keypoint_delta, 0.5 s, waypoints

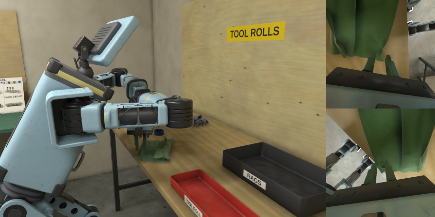R -113 458 1117, -1 100 1, 100 1 -7, 23. L -109 456 1289, -1 100 0, -100 -1 8, 28. Base. Camera 501, -1 24 97, 100 2 0

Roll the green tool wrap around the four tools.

R497520500 L496529498505500501496499501 B500500500
